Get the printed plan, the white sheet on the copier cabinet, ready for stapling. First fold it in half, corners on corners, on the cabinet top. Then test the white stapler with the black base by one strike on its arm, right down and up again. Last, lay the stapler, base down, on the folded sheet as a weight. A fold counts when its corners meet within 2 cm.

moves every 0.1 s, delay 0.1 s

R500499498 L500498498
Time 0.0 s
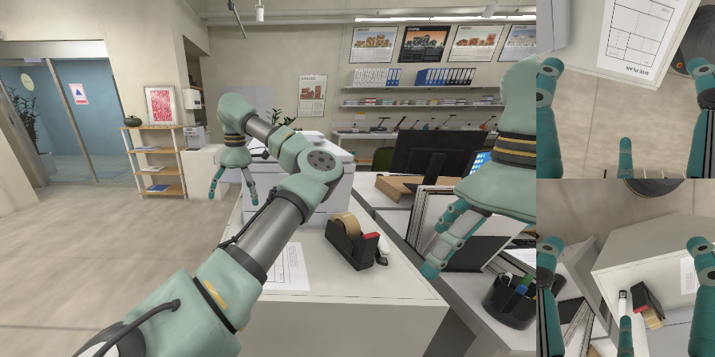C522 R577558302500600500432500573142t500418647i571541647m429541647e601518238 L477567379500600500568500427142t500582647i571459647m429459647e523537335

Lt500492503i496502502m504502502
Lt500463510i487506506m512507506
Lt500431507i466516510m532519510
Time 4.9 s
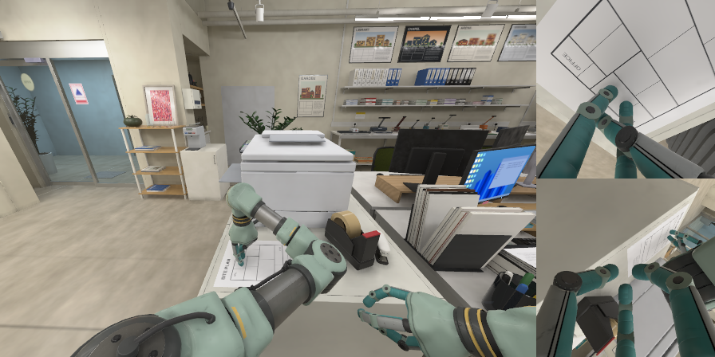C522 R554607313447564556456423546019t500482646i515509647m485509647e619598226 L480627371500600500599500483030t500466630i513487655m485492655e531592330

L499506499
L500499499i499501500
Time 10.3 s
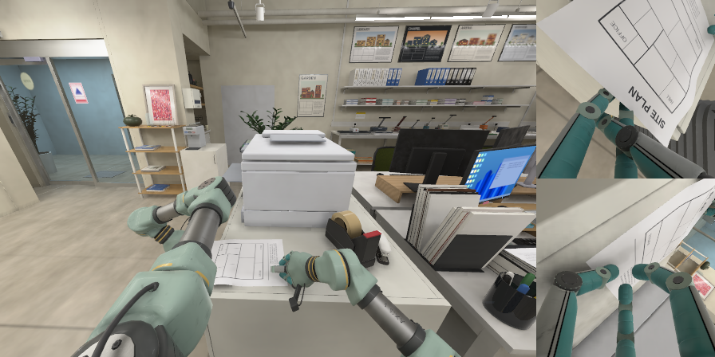C522 R510627359448564557457423547019t500482646i515509647m485509647e577604266 L443632374570571501570430486026t500466630i513487655m490495654e464562361

L516464499
L525468499
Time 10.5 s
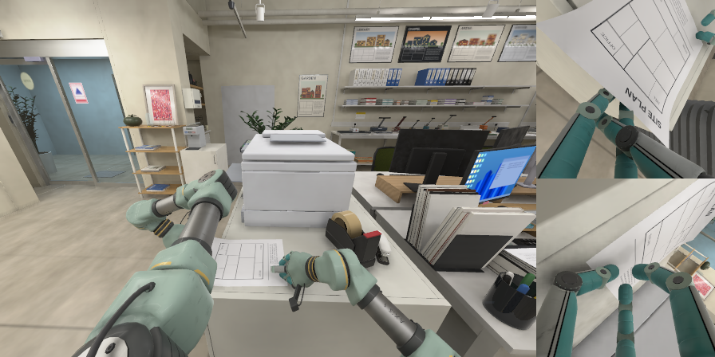C522 R511627359448564557456423547019t500482646i515509647m485509647e577604266 L445625374570571501570430487026t500466630i513487655m490495654e466557360

R501499498 L531471499e526471494
Rt500499501 L535476499e529474493
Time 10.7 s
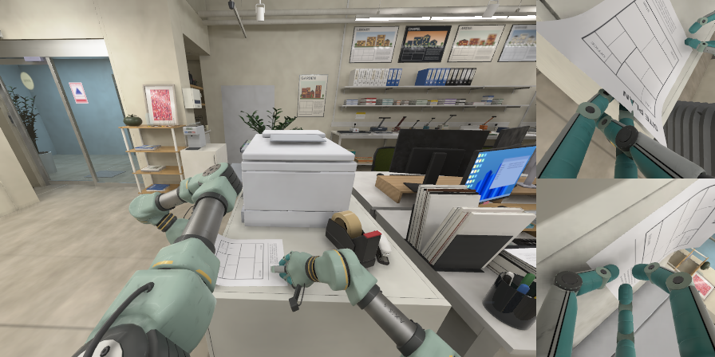C522 R511627359448564557456423547019t500483646i515509647m485509647e577604266 L449620374570571501570430487026t500466630i513487655m490495654e469552360

L537480499
L538485499
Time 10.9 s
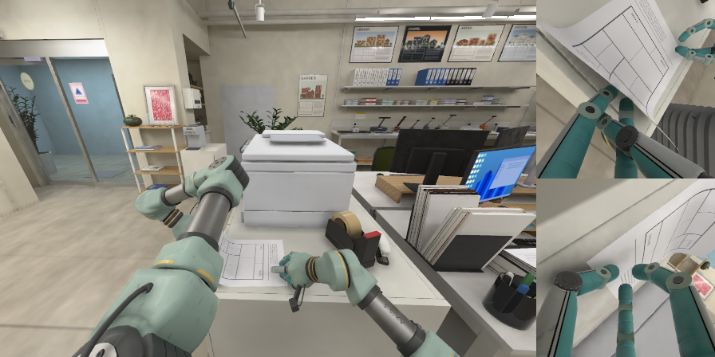C522 R511627359448564557457423547019t500483646i515509647m485509647e577604266 L455617374570571501570430486026t500466630i513487655m490495654e474547358

L540489500
Rt500498501 L539493500
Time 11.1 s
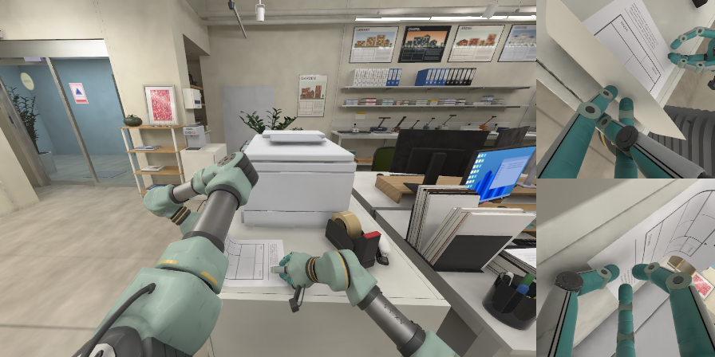C522 R511627359448564557456423547019t500483646i515509647m485509647e577604266 L462614374570571501570430487026t500466630i513487655m490495654e480544357

L538497499
L537499498
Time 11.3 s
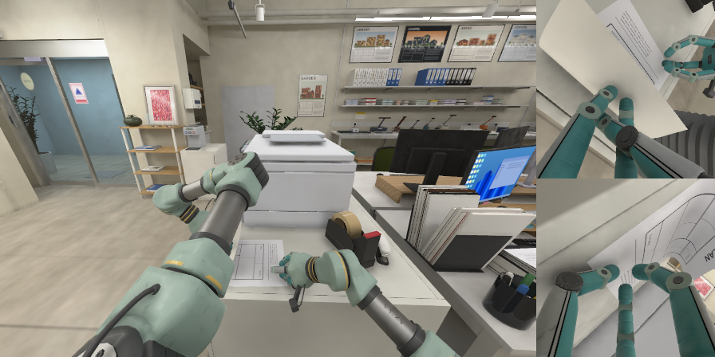C522 R511627359448564557456423547019t500483646i515509647m485509647e577604266 L469614374570571501570430487026t500466630i513487655m490495654e487543355

Rt500497501 L536501499500500499500
L535503499500500498500e526505492
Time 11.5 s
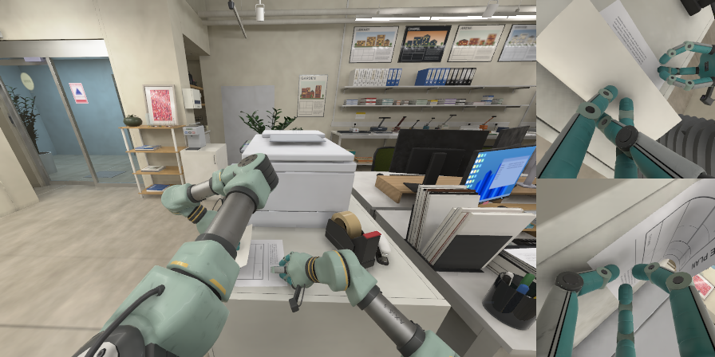C522 R511627359448564557456423547019t500483647i515509647m485509647e577604266 L475614374570571501570430487026t500466630i513487655m490495654e493544354

L533505499500500496500e520502493
L530506499500500496500e516502494
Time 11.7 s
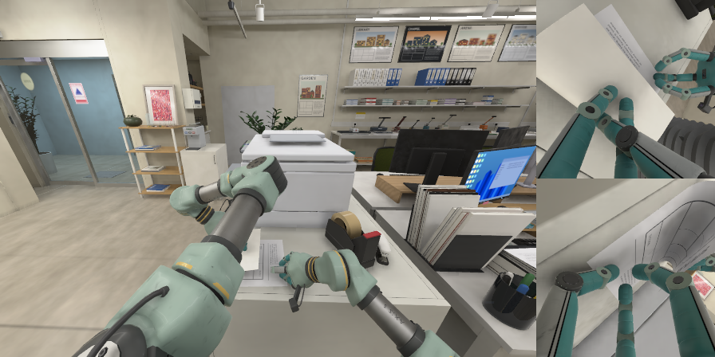C522 R510627359448564557456423547019t500483647i515509647m485509647e577604266 L481615374571570501570429487026t500466630i513487655m490495654e498545352

R499497499t500497501 L527506499500500496500
R499490499 L521505499
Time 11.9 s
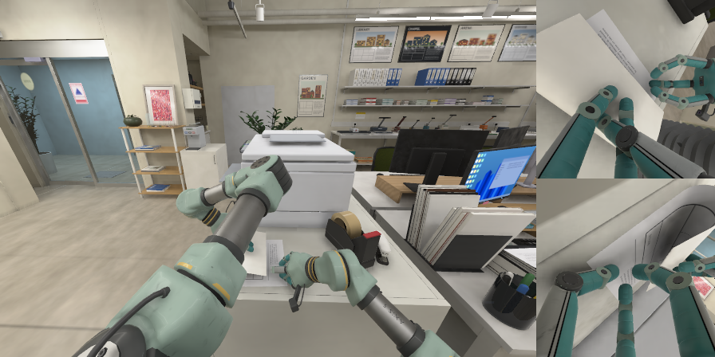C522 R510627359448564557456423547019t500483647i515509647m485509647e577604266 L486616374573568501568428487026t500466630i513487655m490495654e501544351

R500482498t500497501 L516505499
R500475498t500499500 L512504499
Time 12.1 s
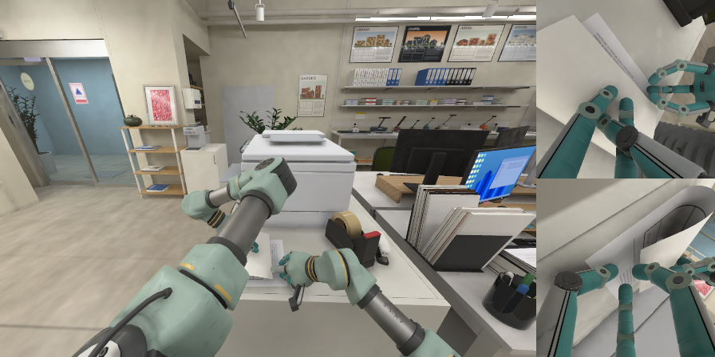C522 R510626359448564557456423547020t500481647i515509647m485509647e577604266 L490617374574567500567427487026t500466630i513487655m490495654e504545350

R500474498t500501499 L511505498
R500481499t500502499 L512505498
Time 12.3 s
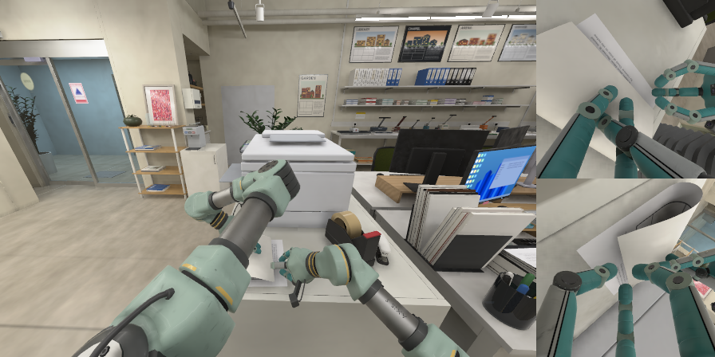C522 R510622358448564557456423547021t500480647i515509647m485509647e577602267 L492618374574567501567427487026t500466630i513487655m490495654e506547350

L512506498
R500497498 L512507499
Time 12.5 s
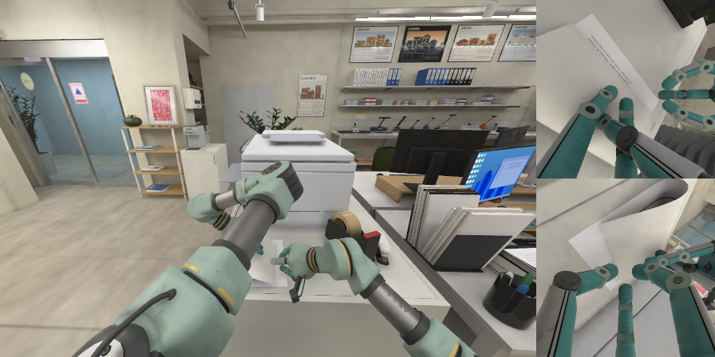C522 R510619359448564557456423547020t500481647i515509647m485509647e578599268 L494619374574567500567427487026t500466630i513487655m490495654e508548349

L512507499
hold
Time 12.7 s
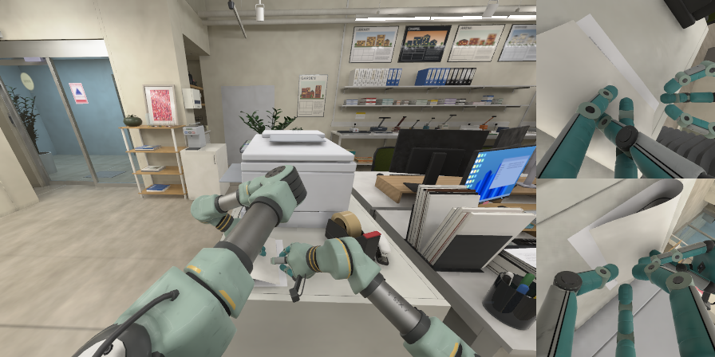C522 R510619359448564557456423547020t500482646i515509647m485509647e578599268 L496621374574567500567427487026t500466630i513487655m490495654e510550348

L504501499
hold
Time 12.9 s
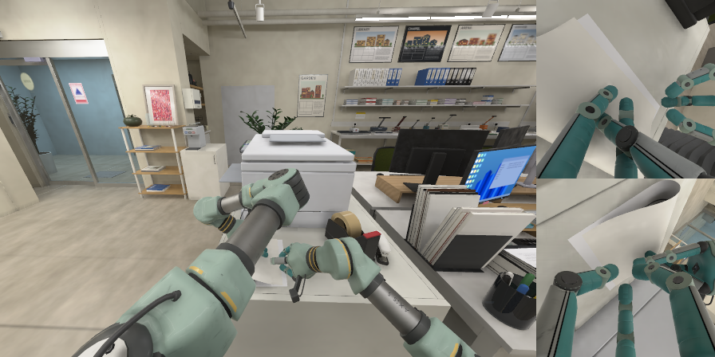C522 R510619358448564557456423547020t500482646i515509647m485509647e578599268 L498622374574567500567427487026t500466630i513487655m490495654e511551348

hold
L505498498
R500500499 L509499497501501500500
R499507499 L512501497501502501500
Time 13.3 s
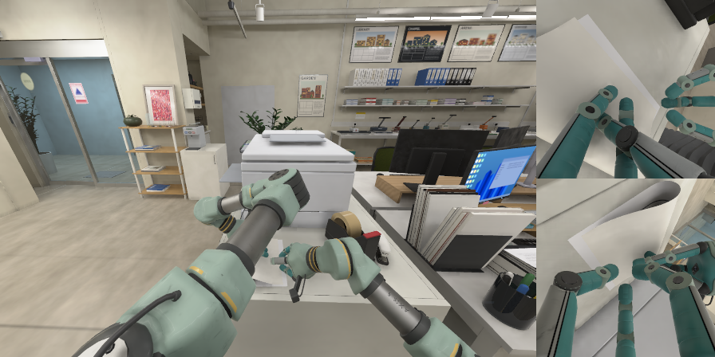C522 R510619358448564557456423547020t500482646i515509647m485509647e578599268 L498622374574567501567427487026t500466630i513487655m490495654e512552348

R498516499 L511503497
R497520498 L508507498500501503500
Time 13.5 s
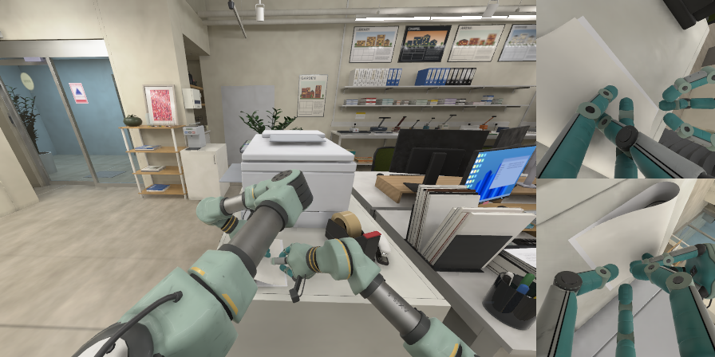C522 R510619359448564557456423547019t500482646i515509647m485509647e578599268 L500622374574567500567427486026t500466630i513487655m490495654e514552347

R498518499 L505510498500501504500
R499512499 L502509498
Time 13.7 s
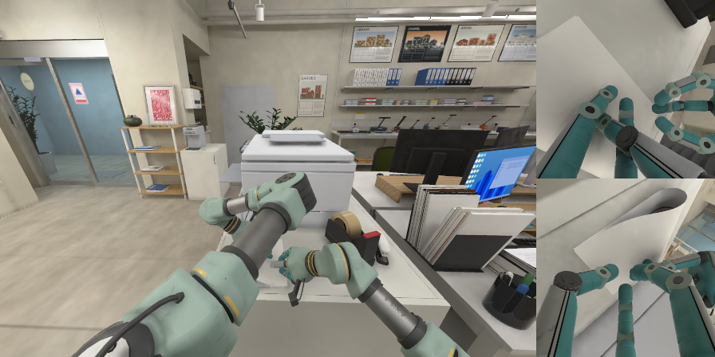C522 R510623359448564556456423547019t500482646i515509647m485509647e577602267 L502623374573568500567427485026t500466630i513487655m490495654e516554346

R500509499 L500502498500500502500
L494489500
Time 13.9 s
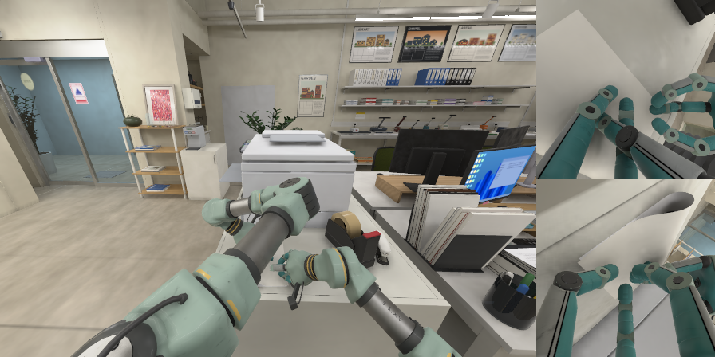C522 R510626359448564557457423547019t500482646i515509647m485509647e576604266 L502625374571570499569429485026t500466630i513487655m490495654e518556345

L488478502500499502500
L477477510500499507500
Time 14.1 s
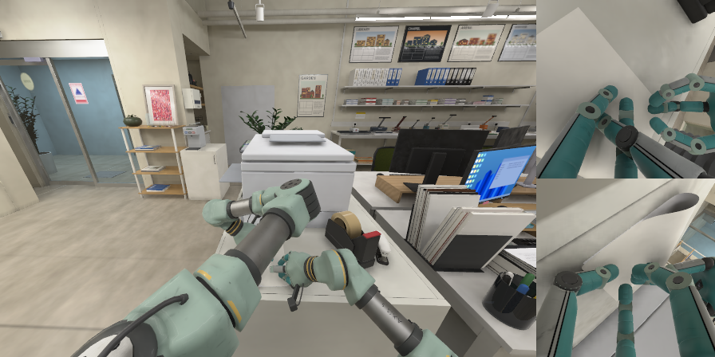C522 R510627359448564557457423547019t500483646i515509647m485509647e576604266 L502625374571570499570430485026t500466630i513487655m490495654e518556345

L468484517500499514500
R500499498 L461492524500499518500
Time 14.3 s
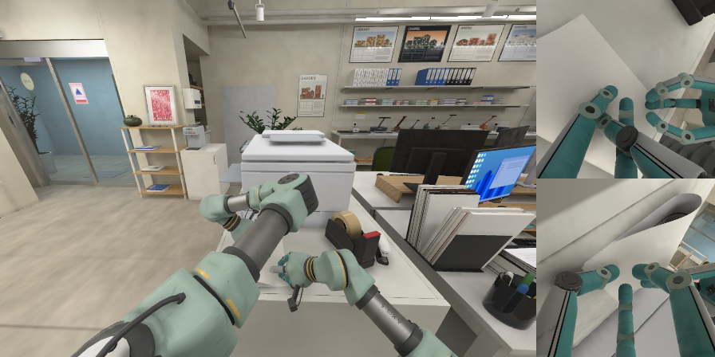C522 R510627359448564557456423547019t500483646i515509647m485509647e576604266 L499621375569572500571431485026t500466630i513487655m490495654e516553345

Rt500498501 L460497525500499519500
L467504519500499514500
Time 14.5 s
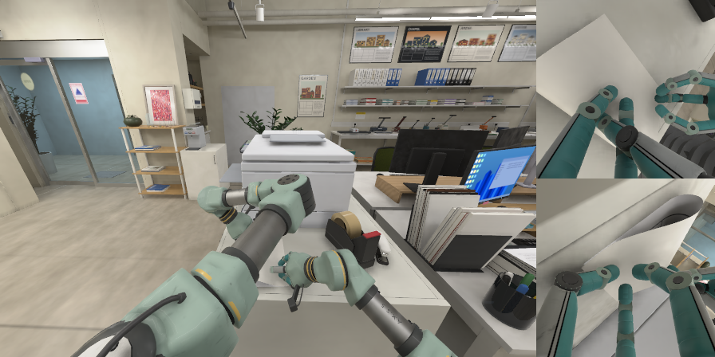C522 R510627359448564557456423547019t500483646i515509647m485509647e576604266 L492620379562579500578439486026t500466630i513487655m490495654e515555346

L476510511500499509500
Rt500497501 L485516504e494521505
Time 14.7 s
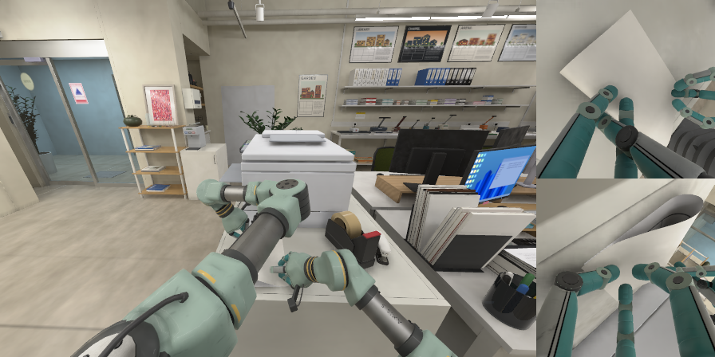C522 R510627359448564557456423547019t500483646i515509647m485509647e576604266 L485620383553585500584447487026t500466630i513487655m490495654e513559348

L490517501e495520504
L495515499e496516503
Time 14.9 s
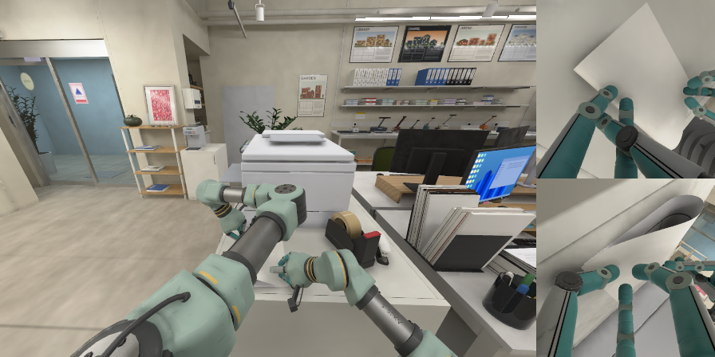C522 R510627359448564557456423547019t500483646i515509647m485509647e576604266 L482623385551586500586450487026t500466630i513487655m490495654e512562349

Rt500497502 L497511498501500500500e499515501
L499506498e500510500
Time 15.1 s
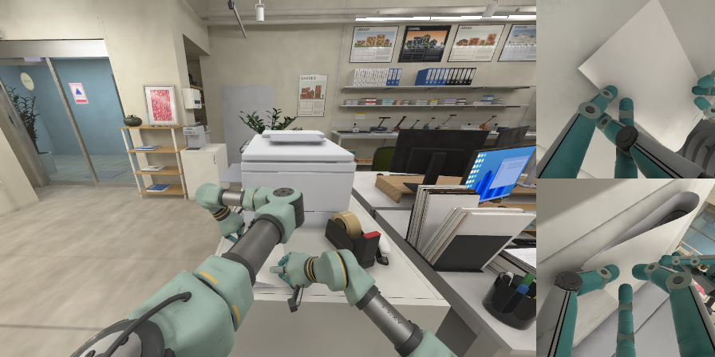C522 R510628359448564557456423547019t500483646i515509647m485509647e576605266 L481626385550586500586450487025t500466630i513488655m490495654e511565349

Rt500497502 L499501498e500506500
Rt500496501 L501492498e501494499
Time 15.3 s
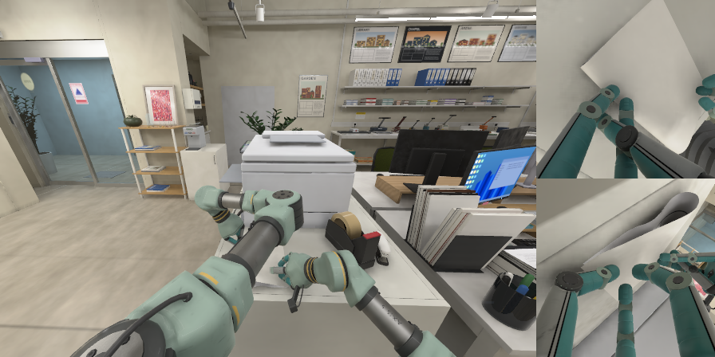C522 R510628359448564557456423547019t500483646i515509647m485509647e576605266 L481627385550586501586450487024t500466630i513491655m490496654e511566350

L501482496m494496501e501487499
Rt500495501 L501477487i500497501e505478496
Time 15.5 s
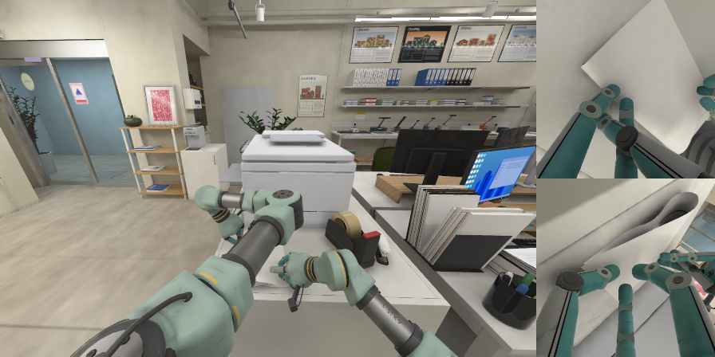C522 R510627359448564557456423547019t500483647i515509647m485509647e576604266 L481627385550586501586450487024t500466630i513490655m490496654e511566350

L501477475m495496501
L502486462m495497501
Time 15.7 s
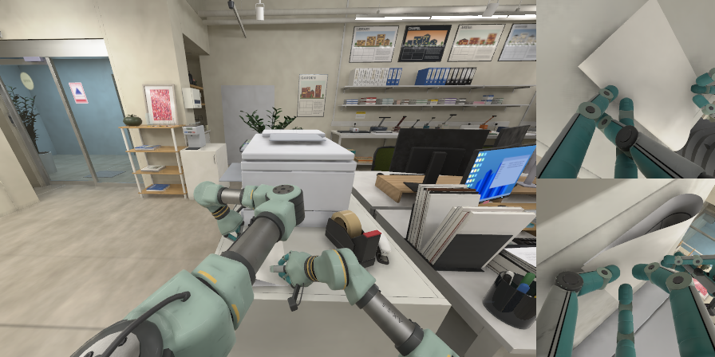C522 R510627359448564556456423547019t500483646i515509647m485509647e576604266 L481623384550586501586450487026t500466630i513487655m490495654e511562349

L503492454i499501500
L503497452
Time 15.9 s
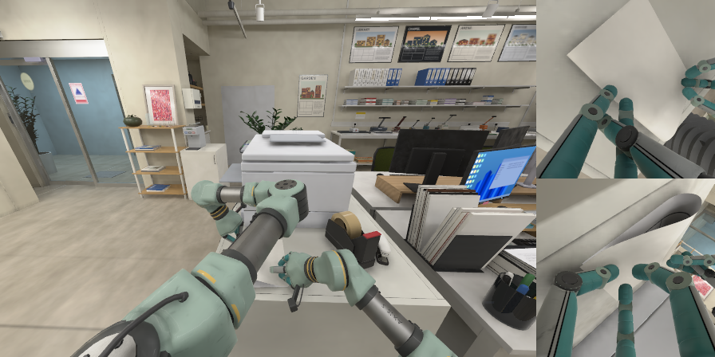C522 R510627359448564557456423547019t500482646i515509647m485509647e576604266 L481621378550586501586450487026t500466630i513487656m490495654e514558348

L503500455
L501506467
